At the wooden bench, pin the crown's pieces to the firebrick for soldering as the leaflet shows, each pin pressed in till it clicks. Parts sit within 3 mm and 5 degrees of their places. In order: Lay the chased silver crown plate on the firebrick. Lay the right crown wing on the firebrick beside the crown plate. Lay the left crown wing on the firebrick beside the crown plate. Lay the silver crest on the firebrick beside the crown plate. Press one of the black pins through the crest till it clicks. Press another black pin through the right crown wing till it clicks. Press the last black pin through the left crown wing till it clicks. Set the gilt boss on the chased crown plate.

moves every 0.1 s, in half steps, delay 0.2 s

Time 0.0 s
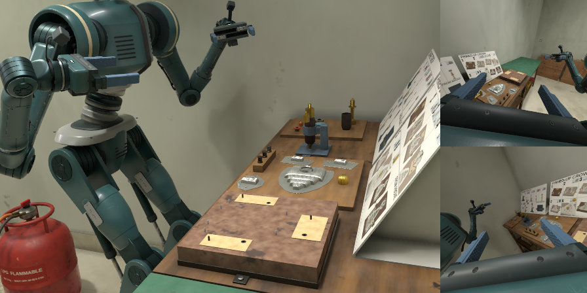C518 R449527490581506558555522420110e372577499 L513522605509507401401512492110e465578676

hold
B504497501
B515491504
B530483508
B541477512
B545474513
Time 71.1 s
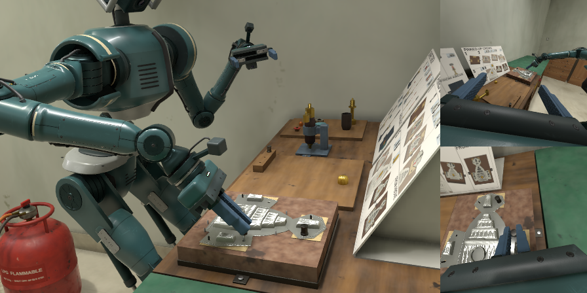C518 R509591422568572487480501402013e399534436 L528540588513507401401512487110e478596656

hold
hold
R500504500
hold
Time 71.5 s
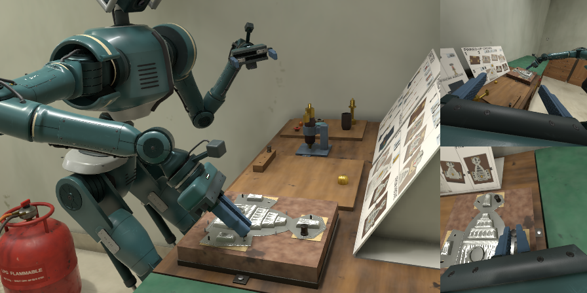C518 R508592422569572487480501402013e399534436 L528540588513506401401512487110e477596656

hold
R500510500
R498518501
R498524501
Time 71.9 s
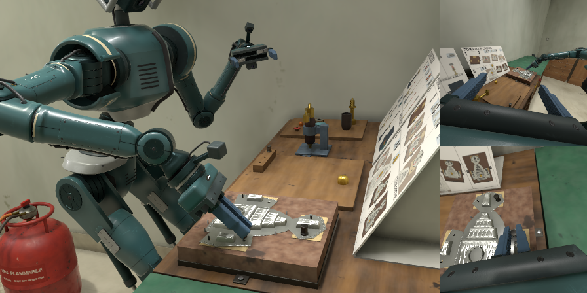C518 R508593422568572487480501402013e399534436 L528540588513506401401512487110e478596656

R498530501
R498530501
R498520501
R498512501
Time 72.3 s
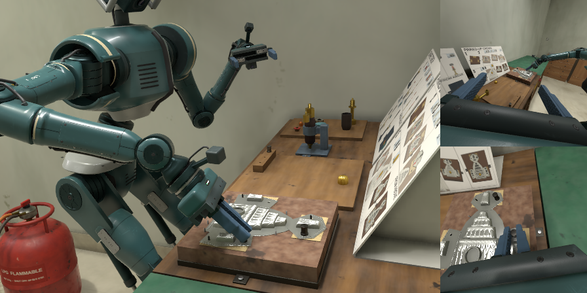C518 R508595422570571487480501402013e399534436 L528540588513506401401512487110e477596656

R498504501
R498500501
R500498500
hold
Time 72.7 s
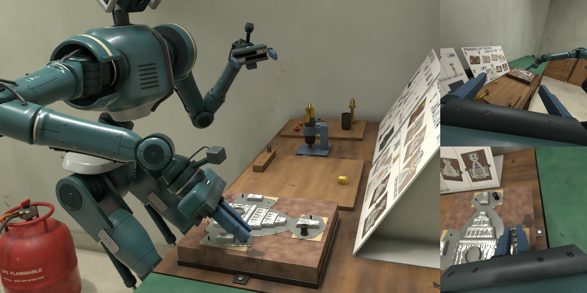C518 R508595422569572487480501402013e399534436 L528540588513507401401512487110e477596656

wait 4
R500496500
hold
hold
R500496500500500500516
hold
R499498498
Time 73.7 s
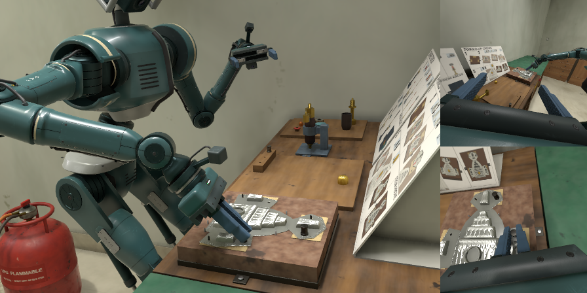C518 R508595422568572488480502402013e399534436 L528540588513507401401512487110e478596656

hold
hold
hold
R499492502
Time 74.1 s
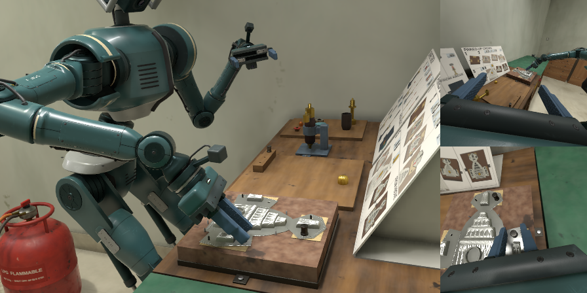C518 R508594421568572487480502402029e399534436 L528540588513507401401512487110e478596656

R501474502
R503460516
R505458544
R507470575498500499500
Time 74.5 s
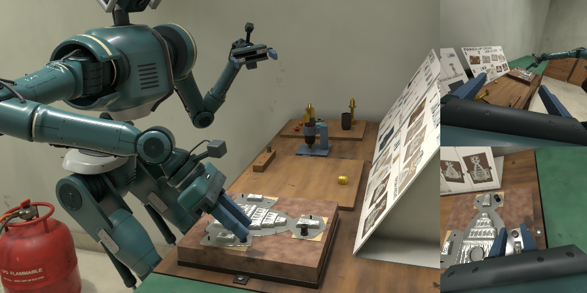C518 R508591422568572487480502402029e399534436 L528540588513507401401512487110e478596656

R509482595
R510494607
R512500611499498498500
R512502613
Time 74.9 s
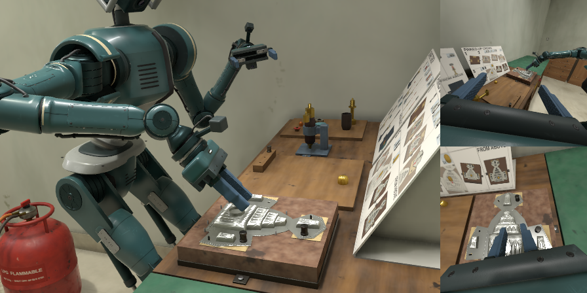C518 R510585438568572487480501402029e398533436 L528540588513506401401512487110e478596656

R509502610e556506492
R510502612e569506493
R512502611499500498500
R512504611
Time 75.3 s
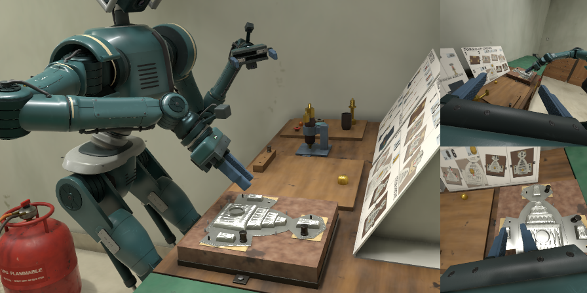C518 R512586462569571487481500402029e407535434 L528540588513507401401512487110e478596656

R510502612499500498500
R510500612e611524516
R510502612e621524529
R511502609499500498500e622528541
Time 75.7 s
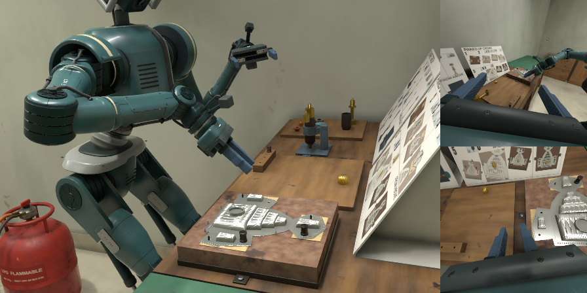C518 R515586485570570487481500402029e426539434 L528540588513507401401512487110e477596656

R512504611e624528555
R512502611
R510502612499498498500
R510502612e604524593
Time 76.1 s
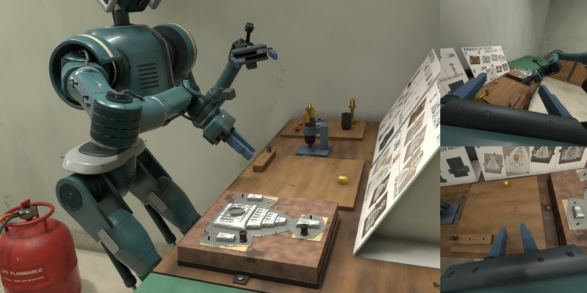C518 R517587508570570486481500402029e452545443 L528540588513507401401512487110e477596656

R510502612e602494601
R510502607499500498500e597462605
R513504600e585440605
R514508590e566438599
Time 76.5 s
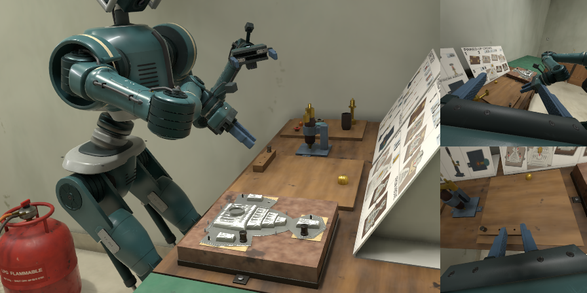C518 R519587532571569487481500402029e475548461 L528540588513507401401512487110e477596656

R516512577e547446590
R518516553500498500500e527468565
R517518524e510492528
R512514505e501504504
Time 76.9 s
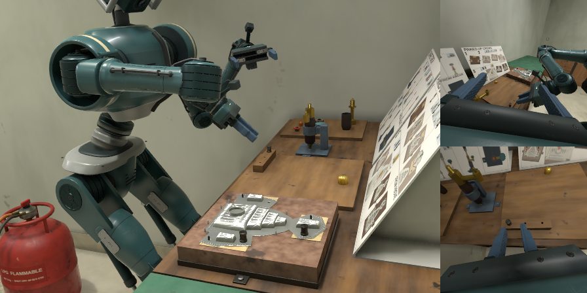C518 R523589549572568486481500402029e489536482 L528540588513506401401512487110e478597657

R506508500e500500500
R502502499500500500500
R500500500
hold
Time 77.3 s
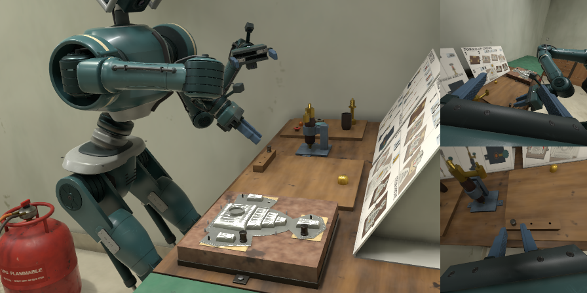C518 R525592551572568487482500402029e491535486 L528540588513507401401512487110e477596656

hold
hold
hold
R498502501
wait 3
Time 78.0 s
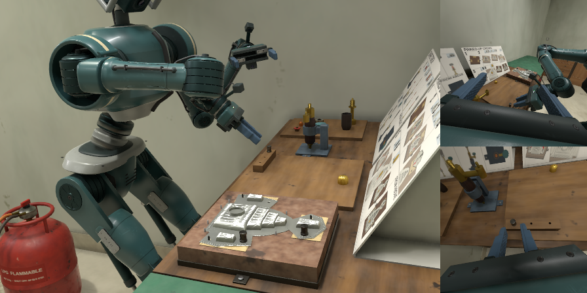C518 R525592551572568486482500402029e491535486 L528540588513507401401512487110e478596656

R512506499
R522514498
R529520494
R532522495
R528520496
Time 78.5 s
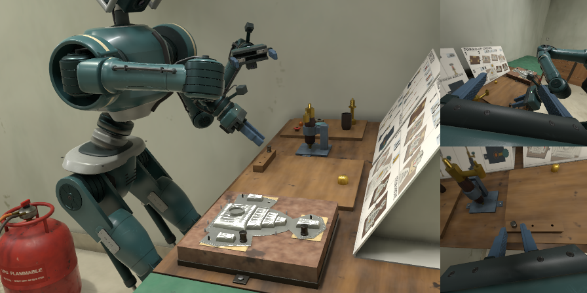C518 R528594551572568486482500402029e491536486 L528540588513507401401512487110e478596656

R520516496
R512510499
R506506498
hold
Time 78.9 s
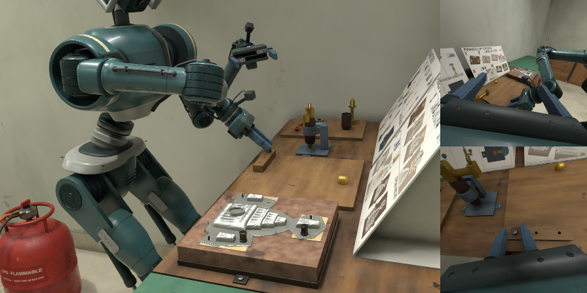C518 R533598550572568486482500402029e491538486 L528540588513507401401512487110e478596656

hold
R500500500
hold
hold
R500500500500500500472
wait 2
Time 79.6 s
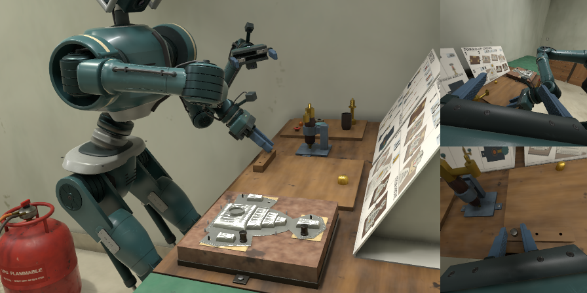C518 R533598550572568486482500402029e491538486 L528540588513507401401512487110e478596656

hold
hold
hold
R500490500
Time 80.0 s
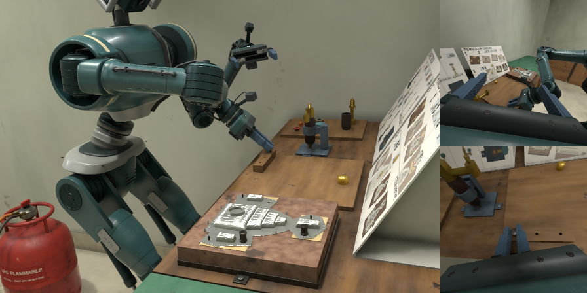C518 R533598550572568486482500402013e491538486 L528540588513507401401512487110e478596656

R500472500
R499452490
R495434474
R487434450
R477450421e461456418
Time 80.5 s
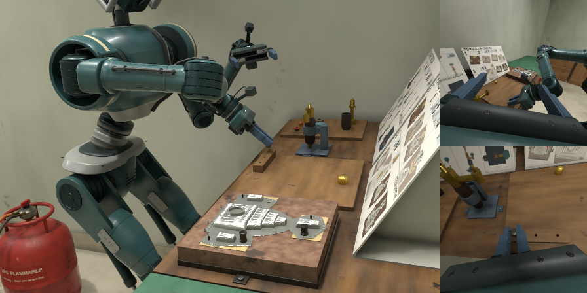C518 R533593549572568486482500402013e490535484 L528540588513506401401512487110e478596656

R473472400e445470404
R468488391500502500500e431482399
R468498389e418488399 Le500500500
R468498391e409488403
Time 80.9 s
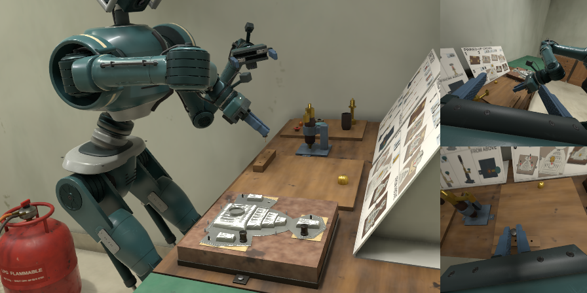C518 R529582534572568487482500402013e483527469 L528540588513506401401512487110e478596656

R468500391500500500500e394492408
R468502391e382494416
R468500391e371498427
R468496391e361500438
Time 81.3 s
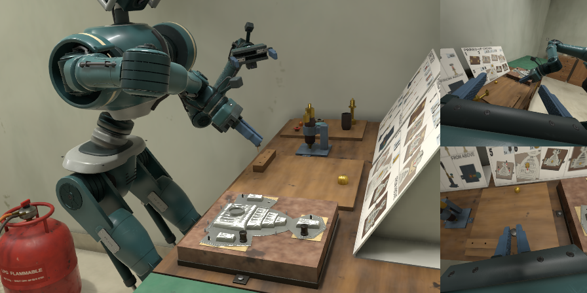C518 R522582511572568486481500402013e463525449 L528540588513506401401512487110e477596656

R468500391e354504451
R470500390e355506467
R472500396
R476502403
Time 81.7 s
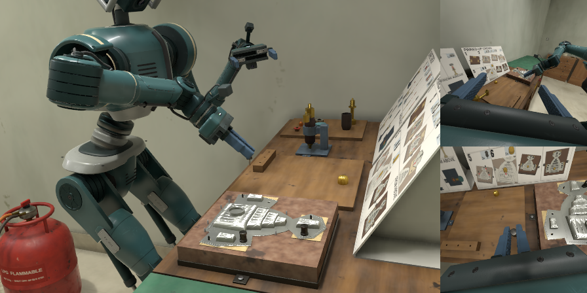C518 R515581488572568487482500402013e434525436 L528540588513506401401512487110e477596656

R484508417500502500500
R495514433
R506518455
R512518478
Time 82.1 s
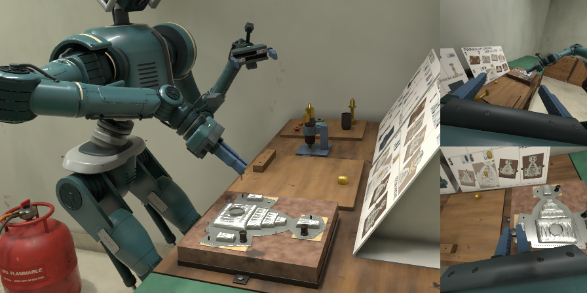C518 R510582468572568486481500402013e410528434 L528540588513506401401512487110e477596656

R513514494
hold
hold
hold
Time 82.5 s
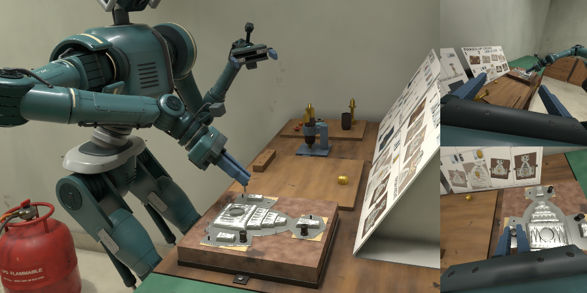C518 R512585462572568486481500402013e409529434 L528540588513507401401512487110e477596656

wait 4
R512502499
R532504495499498498500
R546508493
R550512492
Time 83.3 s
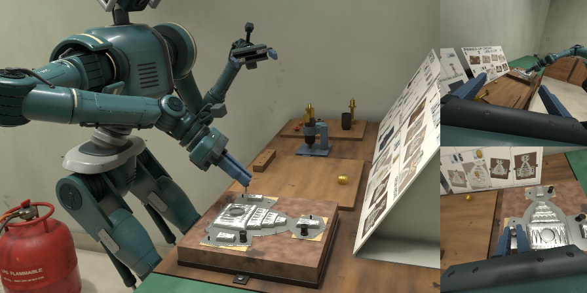C518 R513586462572568486481500402013e410529434 L528540588513507401401512487110e477596656

R540514495
R526514497
R512512497
R504512499
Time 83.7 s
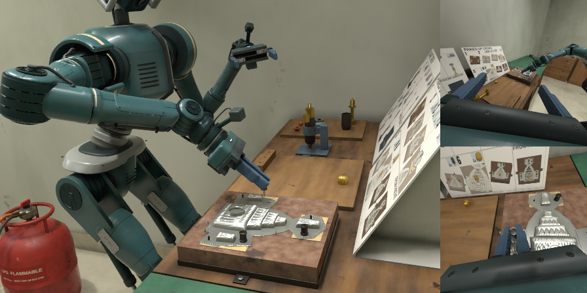C518 R522588460573567487482500402013e419529434 L528540588513507401401512487110e477596656

R500512500
R500512500
R500512500
R500512500
